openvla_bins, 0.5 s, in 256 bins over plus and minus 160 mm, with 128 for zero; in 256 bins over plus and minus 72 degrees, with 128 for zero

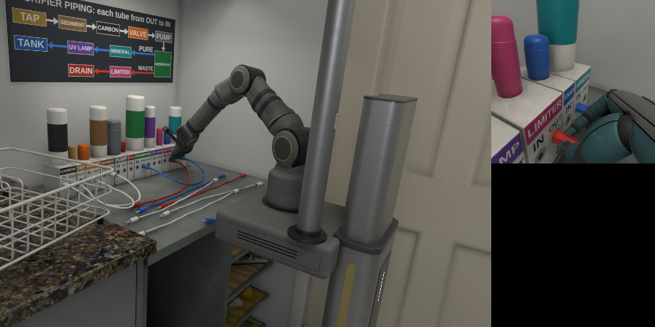R -286 -15 1497, -66 61 44, 42 -19 89, 1, tips 13 32 103, 13 52 105, 5 38 52. Base. Camera 447, 9 -96 -26

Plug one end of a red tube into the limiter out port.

134 126 130 128 129 127 0 128 128 128 128 128 128 128 128 128 128 128 128
